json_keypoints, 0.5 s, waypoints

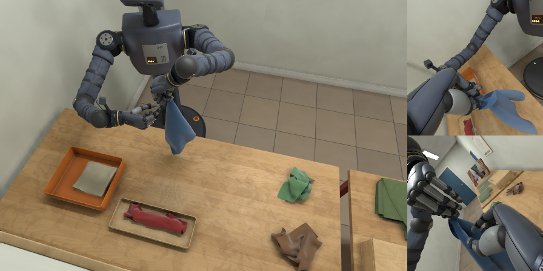R 527 4 401, -61 79 -12, 79 61 -1, 5, tips 15 32 124, 15 61 126, 6 43 74, -10 40 66, -21 39 60. L 526 51 458, 0 0 -100, 41 91 0, 0, tips 12 -39 125, 21 -50 125, 5 -47 125, -12 -46 122, -28 -49 110. Base. Camera 1196 131 1219, -53 5 -85, 11 99 -1
{"right": {"points": [599.9, -90.6, 415.1, 517.4, -3.8, 400.6, 536.9, 11.2, 400.4], "thumb": [14.6, 32.4, 124.2], "index": [15.5, 60.6, 125.5], "middle": [6.2, 43.4, 73.9], "ring": [-9.7, 40.0, 65.7], "little": [-21.4, 39.2, 59.5]}, "left": {"points": [526.0, 52.0, 578.3, 530.5, 60.6, 458.3, 522.3, 42.3, 458.4], "thumb": [12.3, -39.0, 125.2], "index": [20.8, -49.6, 125.4], "middle": [4.6, -47.2, 124.8], "ring": [-12.4, -46.5, 122.0], "little": [-27.6, -49.2, 109.6]}, "base": [0.0, 0.0, 0.000]}

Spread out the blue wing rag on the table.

{"right": {"points": [577.9, -65.1, 410.1, 495.2, 21.5, 395.6, 514.6, 36.5, 395.5], "index": [15.4, 61.2, 125.0], "middle": [6.2, 43.1, 74.5], "ring": [-9.8, 39.9, 66.2], "little": [-21.0, 39.1, 60.0]}, "left": {"points": [526.0, 52.0, 578.5, 530.4, 60.6, 458.5, 522.2, 42.3, 458.6], "thumb": [16.2, -57.0, 118.9], "index": [19.7, -38.6, 121.7], "middle": [4.8, -44.7, 123.5], "ring": [-12.4, -46.4, 122.0], "little": [-27.9, -50.0, 109.6]}, "base": [-0.3, 0.0, 0.000]}
